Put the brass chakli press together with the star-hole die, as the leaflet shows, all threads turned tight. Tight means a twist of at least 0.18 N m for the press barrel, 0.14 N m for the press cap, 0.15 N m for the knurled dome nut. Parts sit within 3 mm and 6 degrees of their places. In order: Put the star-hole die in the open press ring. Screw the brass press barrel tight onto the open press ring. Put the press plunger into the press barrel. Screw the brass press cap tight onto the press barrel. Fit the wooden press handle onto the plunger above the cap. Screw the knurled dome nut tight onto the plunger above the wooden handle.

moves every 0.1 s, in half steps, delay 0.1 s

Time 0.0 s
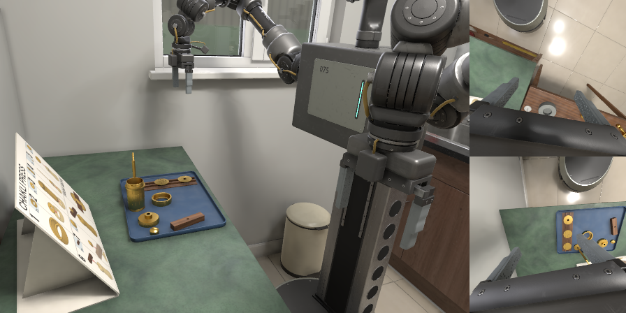C522 R453562558500600500552500414110e498475599 L556570361500600500552500415110e614475363

hold
R500494500 L500494500
R500482500e500482500 L500482500e500482500
R500462500e500464500 L500462500e500464500
R500446500e502448500 L500446500e500448502
R502440500e504446498 L502440500e502446504
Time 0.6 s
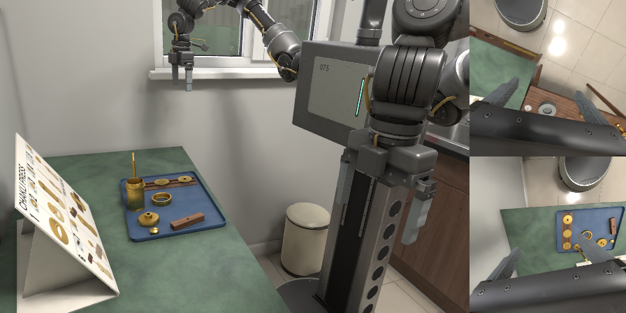C522 R453559558500600500552500414110e498472599 L555567361500600500552500415110e614472363

R502444500e504448498 L500444500e502448504
R500452500e500452500 L500452500e500454500
R500456500e498454500 L500456500e498454498
R498462500e496456502 L500462500e498456496
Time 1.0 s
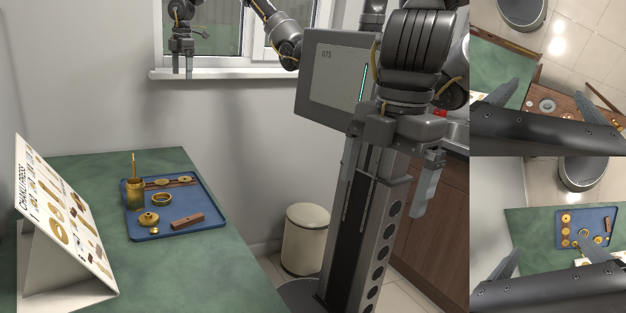C522 R453549558500600500552500414110e498463598 L556556361500600500552500415110e614462363

R500474500e494468502 L500476500e496468496
hold
hold
hold
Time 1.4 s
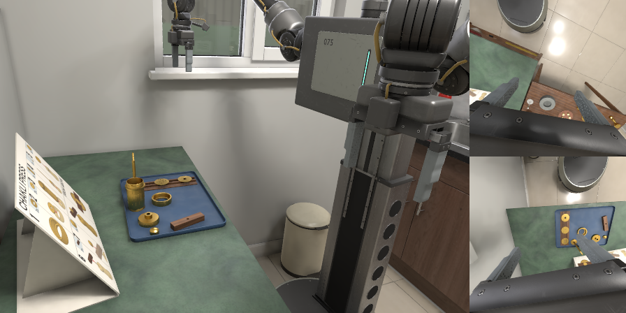C522 R453543558500600500552500414110e498457599 L556551361500600500552500415110e614456362

hold
hold
hold
R500500502
R500500508
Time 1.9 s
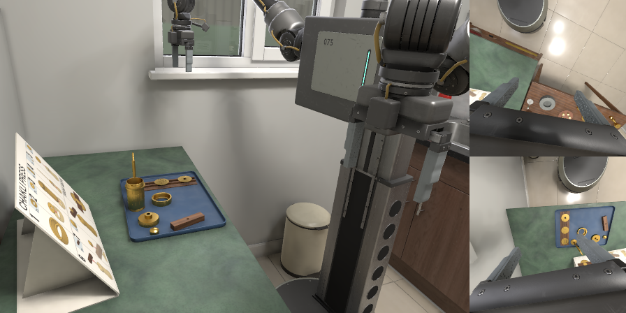C522 R453543558500600500552500414110e498457599 L556551361500600500552500415110e614456363

R501502514498498500500
R503504520496496502500
R506506528494494502500
R508508535494494502500e522514533
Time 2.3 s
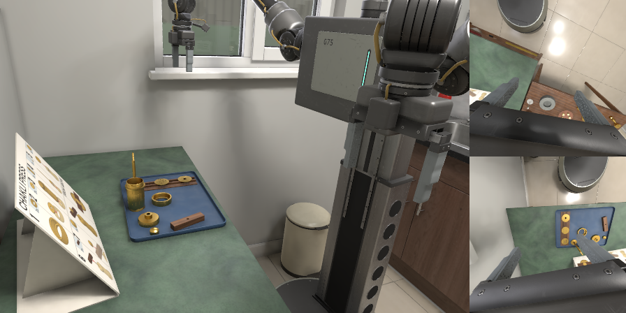C522 R453544560500600498553499415110e499458601 L556551361500600500552500415110e614456363

R510510539494492500500
R510514539492490500500
R514520539490486501500
R516526539488484501500
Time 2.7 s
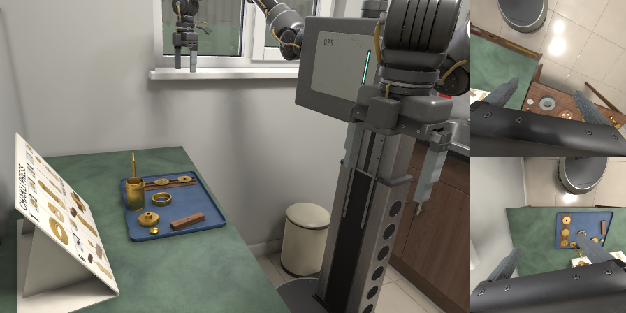C522 R455546567500600493558494419110e503461608 L556551361500600500552500415110e614456363

R520534539488482501500e529542552
R520540533486480499500e525548550
R523546525484476501500e523556549
R523552515482472501500e519568549
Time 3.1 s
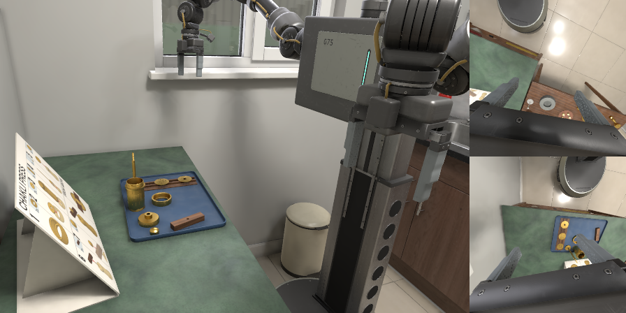C522 R458553574501599484567488427110e508470618 L556551361500600500552500415110e614456363

R526558505482466501500e513574545
R526564493482462501500e506580538
R525566479480458503500e498586532
R524566465478454505500e493590526
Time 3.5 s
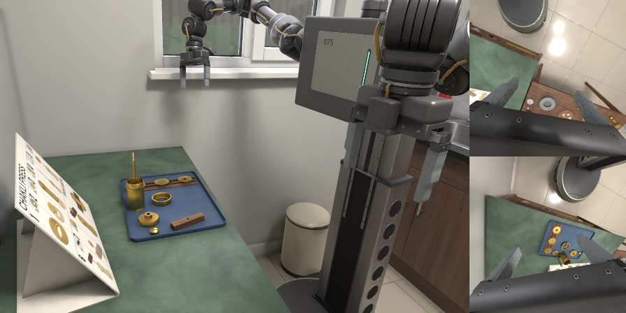C522 R463564575505596473582481446110e510484627 L556551361500600500552500415110e614456363

R523564453478450507500e485590517
R523562441477446509500e476586505
R522558431479442511500e466582496
R520550423479438513500e457578486
